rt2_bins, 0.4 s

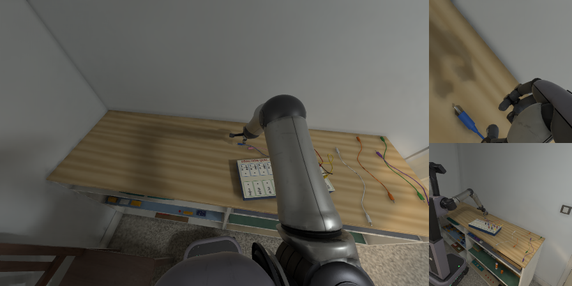R 607 -246 55, 0 0 -100, 95 -32 0, 13, tips 14 21 90, 14 57 92, 5 36 62, -8 34 55. Base. Head -8 52. Camera 125 -12 674, 61 -8 -79, -14 -99 0

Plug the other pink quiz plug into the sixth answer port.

0 130 133 93 128 128 121 211 128 128 128 128 128 128 128 128 128 128 128 128 128 128 128 128 128
